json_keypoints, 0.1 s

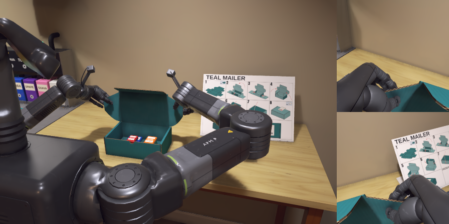R 679 -159 190, 41 60 -69, 85 -52 5, 3, tips 15 37 124, 21 53 124, 4 56 125, -13 58 123, -28 52 110. L 674 150 190, 42 -59 -69, -84 -55 -4, 2, tips 15 -37 124, 21 -53 125, 4 -55 125, -13 -54 123, -28 -52 109. Base. Camera -304 -394 608, 88 25 -40, 26 -97 -2
{"right": {"points": [630.1, -230.8, 273.0, 669.2, -153.1, 189.5, 688.3, -164.9, 190.6], "thumb": [14.7, 37.3, 123.5], "index": [21.0, 53.4, 124.2], "middle": [4.1, 56.1, 125.2], "ring": [-13.1, 57.9, 122.7], "little": [-27.8, 52.4, 109.6]}, "left": {"points": [623.3, 220.5, 272.8, 664.7, 143.5, 189.9, 683.2, 155.6, 190.8], "thumb": [14.8, -36.5, 124.0], "index": [20.7, -52.6, 124.8], "middle": [4.0, -54.7, 124.6], "ring": [-12.6, -53.6, 123.1], "little": [-27.9, -51.6, 109.3]}, "base": [0.0, 0.0, 0.000]}

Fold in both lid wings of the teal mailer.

{"right": {"points": [607.4, -214.0, 270.5, 662.3, -144.9, 188.6, 676.8, -158.6, 189.3], "thumb": [15.7, 44.3, 121.5], "index": [21.0, 50.4, 124.2], "middle": [4.1, 54.2, 124.2], "ring": [-12.7, 54.8, 121.7], "little": [-27.9, 52.3, 109.6]}, "left": {"points": [601.8, 201.6, 271.5, 658.1, 134.5, 188.8, 672.3, 148.6, 189.5], "thumb": [15.8, -41.5, 123.0], "index": [20.0, -52.3, 124.5], "middle": [4.0, -54.9, 124.5], "ring": [-12.6, -50.4, 121.9], "little": [-27.7, -51.6, 109.2]}}
